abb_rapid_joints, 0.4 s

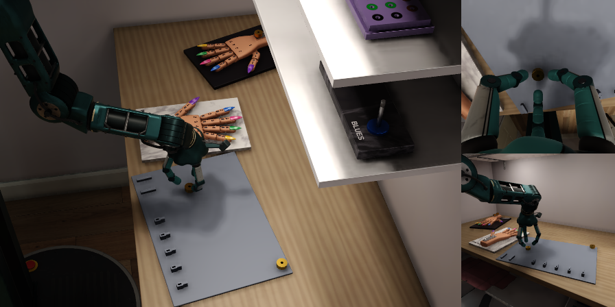R joints 16 7 75 40 -70 101, 436 -33 50, 0 0 -100, -60 -80 0, 40, tips 0 -28 152, 24 14 153, -24 14 153. Torso joints 836. Base. Camera 336 -1238 1389, 12 69 -72, 99 -16 0
MoveAbsJ [15.9,6.5,74.6,39.7,-69.8,101.0], vmax, fine, tool0;
g_MoveTo 39.8;
Set_thumb [0.0,-28.4,152.4];
Set_index [24.3,14.0,152.7];
Set_middle [-24.3,14.0,152.8];
Set_torso [836.0];
Set_base [0.0,0.0,0.0];

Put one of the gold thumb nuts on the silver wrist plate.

MoveAbsJ [15.8,7.3,70.1,40.5,-66.2,99.3], vmax, fine, tool0;
g_MoveTo 39.7;
Set_thumb [0.0,-28.3,152.7];
Set_index [24.4,13.9,152.7];
Set_middle [-23.8,13.9,152.3];
Set_base [0.2,0.0,0.0];
